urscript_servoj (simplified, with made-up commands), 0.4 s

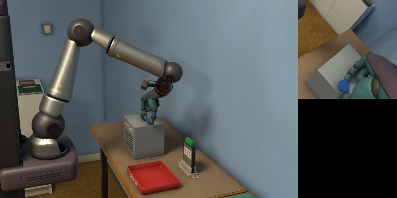R joints -12 24 -34 93 41 93 -136, 446 -4 1005, 0 0 -100, -27 96 0, 14, tips 15 27 125, 15 67 125, 7 45 63, -10 43 56, -22 42 51. Torso joints 611. Camera -39 -1246 1493, 35 89 -29, 93 -36 1
servoj([-0.2073, 0.4106, -0.5933, 1.6277, 0.7166, 1.6269, -2.3716])
rq_move(219)
set_thumb([0.015, 0.027, 0.125])
set_index([0.015, 0.067, 0.125])
set_middle([0.007, 0.045, 0.063])
set_ring([-0.010, 0.043, 0.056])
set_little([-0.022, 0.042, 0.051])
set_torso([0.611])

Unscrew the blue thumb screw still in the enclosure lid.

servoj([-0.3733, 0.0633, -0.6908, 1.9958, 0.7895, 0.9259, -1.5189])
rq_move(206)
set_thumb([0.015, 0.023, 0.125])
set_index([0.015, 0.069, 0.125])
set_middle([0.007, 0.044, 0.069])
set_ring([-0.010, 0.042, 0.060])
set_little([-0.022, 0.041, 0.054])
